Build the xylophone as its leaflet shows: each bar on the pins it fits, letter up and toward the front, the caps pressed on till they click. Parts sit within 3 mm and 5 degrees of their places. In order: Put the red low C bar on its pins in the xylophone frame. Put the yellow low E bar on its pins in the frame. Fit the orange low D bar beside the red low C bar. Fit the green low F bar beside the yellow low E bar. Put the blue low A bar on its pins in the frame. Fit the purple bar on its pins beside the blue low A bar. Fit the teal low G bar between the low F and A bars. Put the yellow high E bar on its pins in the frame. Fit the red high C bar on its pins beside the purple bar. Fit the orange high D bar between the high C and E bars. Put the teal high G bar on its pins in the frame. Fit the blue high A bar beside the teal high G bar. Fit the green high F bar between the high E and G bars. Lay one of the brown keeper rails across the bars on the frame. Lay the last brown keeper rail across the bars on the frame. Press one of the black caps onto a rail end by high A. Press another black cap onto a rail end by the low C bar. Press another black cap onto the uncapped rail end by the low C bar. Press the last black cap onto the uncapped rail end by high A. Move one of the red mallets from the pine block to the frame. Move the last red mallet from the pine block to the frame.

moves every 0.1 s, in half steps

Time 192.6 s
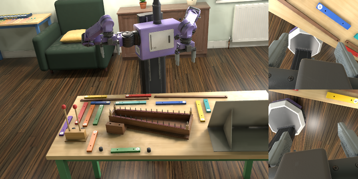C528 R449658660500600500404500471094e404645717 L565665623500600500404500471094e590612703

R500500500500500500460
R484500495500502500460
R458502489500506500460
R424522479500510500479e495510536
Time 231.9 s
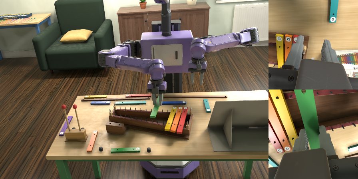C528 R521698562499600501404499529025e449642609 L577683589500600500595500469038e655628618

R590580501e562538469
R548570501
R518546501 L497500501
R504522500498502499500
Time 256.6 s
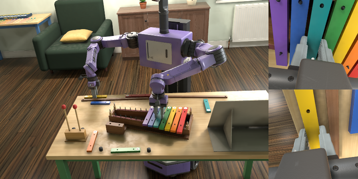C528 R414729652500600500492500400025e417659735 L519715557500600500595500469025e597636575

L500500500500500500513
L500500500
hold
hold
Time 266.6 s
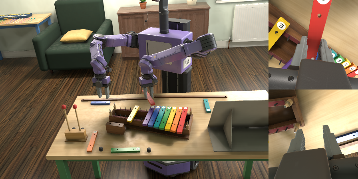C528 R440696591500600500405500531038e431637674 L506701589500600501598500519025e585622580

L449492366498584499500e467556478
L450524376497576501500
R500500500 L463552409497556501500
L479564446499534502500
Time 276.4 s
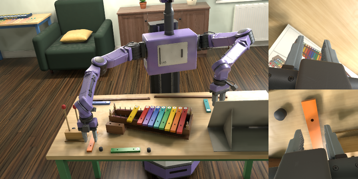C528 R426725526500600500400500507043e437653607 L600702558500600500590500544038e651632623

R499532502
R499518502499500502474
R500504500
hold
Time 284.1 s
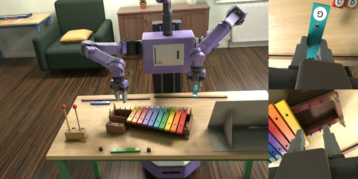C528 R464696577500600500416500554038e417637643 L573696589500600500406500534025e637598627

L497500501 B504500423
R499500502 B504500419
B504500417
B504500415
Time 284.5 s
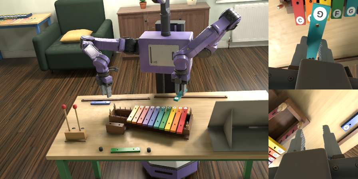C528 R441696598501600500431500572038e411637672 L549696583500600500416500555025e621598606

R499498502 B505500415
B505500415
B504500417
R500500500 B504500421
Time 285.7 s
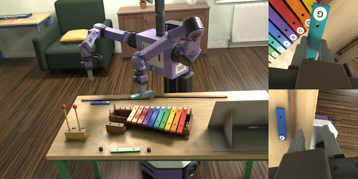C528 R410696660501600500477501597038e424637742 L496696592500600499456500590025e566598574

R502500497 L504500498
hold
hold
L500498500
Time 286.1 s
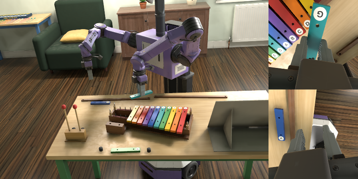C528 R410696660500600500478500598038e424637743 L496696592500600500457500590025e565598574

hold
hold
L500500500
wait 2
R490518469500506500497 L495500481500526500500
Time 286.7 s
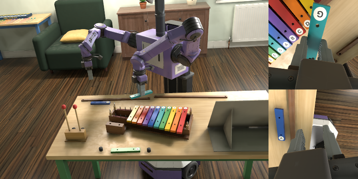C528 R410696660500600500478500598038e424637743 L496696592500600500457500590025e565598574

R485536435500514500497 L489502463500552500500
R489564396500524500500 L484504444500578500500
R507582374500532500500e473500373 L482508436500590500500e508556447
R544594377499538502500e480508372 L479508437500596500500e505560447
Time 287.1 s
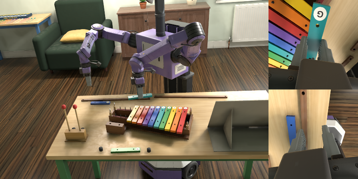C528 R408704647501600500489500599035e421635728 L493697585500600500492500600025e566604567

R578596395499538502500e489514385 L475508444500596500500e501560452
R595582426499532502500e496512412 L474506450498598499500e493554461
R590562453497524501500 L471506455498598499500
R561536475497514501500 L467506462499598502500
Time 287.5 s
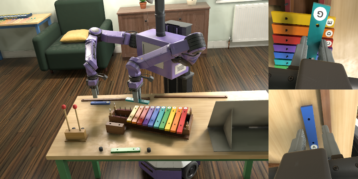C528 R421718632500600501508499600035e419637711 L489698576500600500546500589025e566613560

R534518490 L462506471500598500500
L456506481499598502500
L451506492500598500500e461536484
L443508506500598500500e452536488
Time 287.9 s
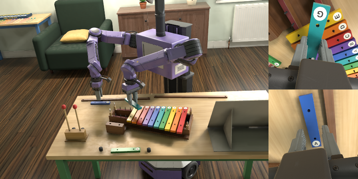C528 R425721631500600500511500599035e419637710 L482699572500600500587500550025e561619557

L439510517500598500500e444534493
L435518524499598502500e437536498
L434528529501596503500
L445544526501580503500
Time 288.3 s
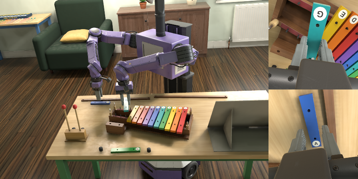C528 R425721631500600500511500599035e419637710 L472702575501600500600499496025e550625556

L459554522502560501500
L477544512500534500500
L489524507499516502500
hold
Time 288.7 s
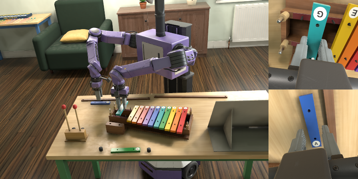C528 R425721631500600500511500599035e419637710 L466709578500600500595500469025e544630557

hold
L500500500500500500500
hold
hold
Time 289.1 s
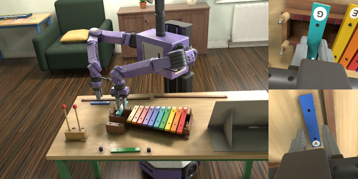C528 R425721631500600500511500599035e419637710 L466709578500600500595500469025e544630557

hold
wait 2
R501500503
hold
hold
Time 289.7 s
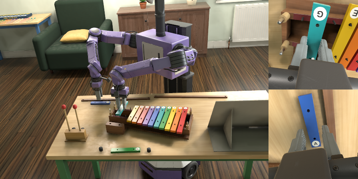C528 R425721631500600500511500599035e419637710 L466709578500600500595500469025e544630557

R500500500
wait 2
R499518497 L504504498
R500536493 L507508495
R500548493
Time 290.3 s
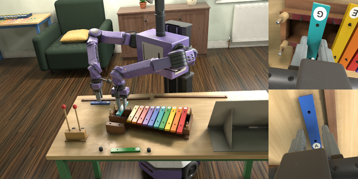C528 R425724631500600500511500599035e419638709 L467710577500600500595500469025e544630556

R499548495 L505506496
R499532497 L501514498
R500516500500500500482 L502522501
Re498510499 L501532503
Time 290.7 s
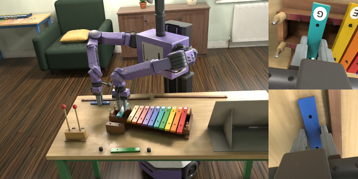C528 R425729630500600500511500599025e419640706 L467712577500600500595500469025e544631556

L500532500
L500524500
R500500500
hold
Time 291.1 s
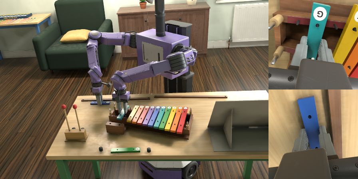C528 R425729630500600500511500599025e419641707 L467716577500600500595500469025e543633556

hold
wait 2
L500500500500500500513
hold
hold
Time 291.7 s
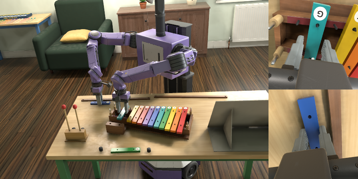C528 R425729630500600500511500599025e419641707 L467716577500600500595500469038e543633556

hold
L501484494500496500500e505498499
L500458484500488500500e514486499
L501446459500468500505e522480499
L503456428500444500500e524480498
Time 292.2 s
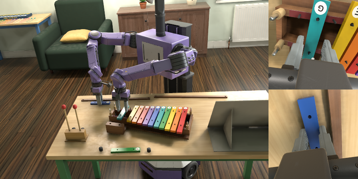C528 R425729630500600500511500599025e419641707 L467711575500600500597500475039e545632556

L508478400501422498500e524490495
L509500385501412498500
L510514381500408500500
L510524381500406500500
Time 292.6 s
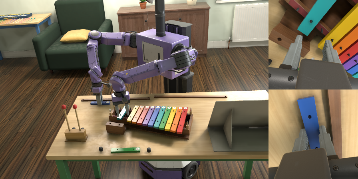C528 R425729630500600500511500599025e419641707 L468709557500600501598499522043e548630555

L509528382498406499500
L509528382498406499500e492518498
L509528382498408499500
L509528382497408501500
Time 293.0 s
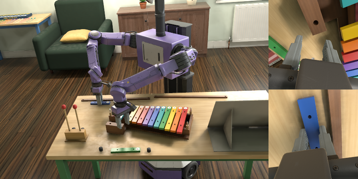C528 R425729630500600500511500599025e419641707 L469714538501600501572499569043e547633555

L510530381497408501500
L507530381497408501500
L506528390500414500500
L506524406500426500500
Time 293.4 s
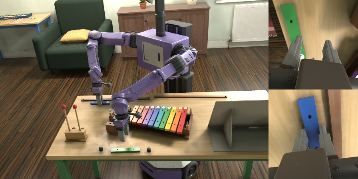C528 R425729630500600500511500599025e419641707 L471719518501600501528499596043e541638555

L504516433499446502500
L503508463497470501500
hold
hold
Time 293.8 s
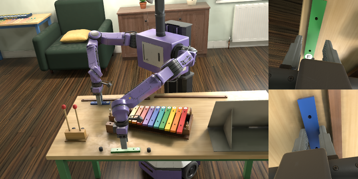C528 R425729630500600500511500599025e419641707 L471721509500600501504499600043e537643556

hold
L500520500
L500536500
L500550500
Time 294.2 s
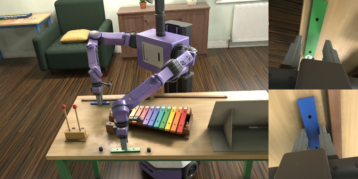C528 R425729630500600500511500599025e419641707 L471723509500600500504500600043e536644556

L500546500
L500532500
L500516500500500500474
hold
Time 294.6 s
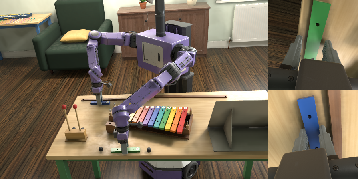C528 R425729630500600500511500599025e419641707 L471729509500600500504500600031e535648557

hold
hold
R501496498
R502470489500494500500
R502440473500486500500
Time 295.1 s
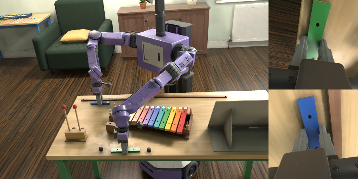C528 R425728630500600500510500599025e419641707 L471730509500600500504500600025e535648557

R500416437500466500500e513472459
R502410402500446500500e518484425
R508410372500430500500e527494398 Le507502495
R516414361500422500500e537500385
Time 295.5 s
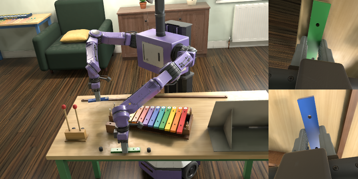C528 R425714616500600500485500599025e421637697 L471729509500600500504500600025e535648557

R533414364498418499500e546500386
R553412374497416501500e554496392
R578412390497414501500e558490404
R601416406497414501500e562488411
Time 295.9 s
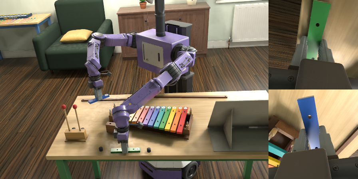C528 R432700595500600500441500581025e430637678 L471730509500600500504500600025e535648557

R620432422498414499500e563490421
R629456434500418500500e562498430
R617516450500432500500e549522441
R594574462500448500500e535548453
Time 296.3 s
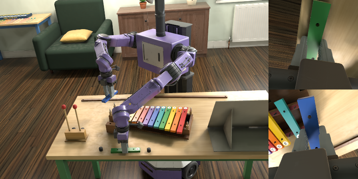C528 R452692583500600500411500545025e440636666 L471730509500600500504500600025e535648557

R557604478498468499500e515560470
R528600488498482499500e505556484
R509566496
hold
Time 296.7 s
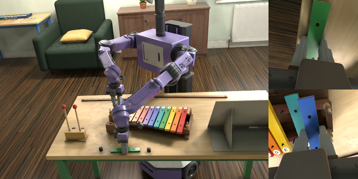C528 R460707580500600500405500531025e442645661 L471730509500600500504500600025e535648557

R502510501
hold
hold
hold
R495500501
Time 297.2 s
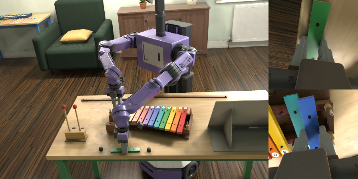C528 R460709580500600500405500531025e442646661 L471730509500600500504500600025e535648557

R495504501499502502500
R495514501
R497524501
R500532500
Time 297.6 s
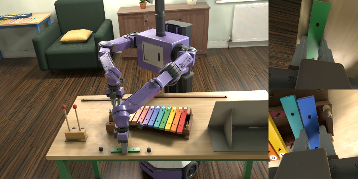C528 R459711580500600500405500531025e441646662 L471730509500600500504500600025e535648557

R500532500
R500524500
hold
hold
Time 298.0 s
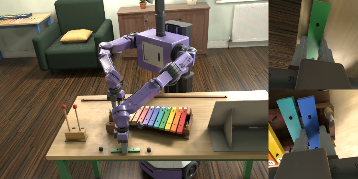C528 R459715580500600500405500531025e441648661 L471730509500600500504500600025e535648557

hold
hold
R500500500500500500513
hold
hold
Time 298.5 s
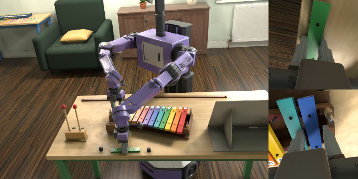C528 R459715580500600500405500531038e441648661 L471730509500600500504500600025e535648557

hold
R501480503 L500484504499498502500
R500446507500502500500e494472510 L500452512499494502500
R503414530500514500522e479450527 L502420536500480500500
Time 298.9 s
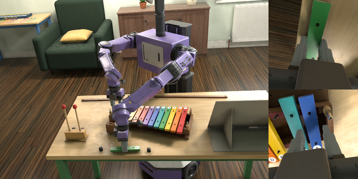C528 R459711580500600500405500532038e441647662 L471726510500600500502500600025e536646556

R510396566500532500500e460426556 L503400574500460500500e548406498
R516408607500554500500e446414584 L505402610500440500500e554392506
R518438640501570498500e439414608 L505414637500426500500e550390518
R508470660501582498500e441426625 L507428650501418498500e538394529
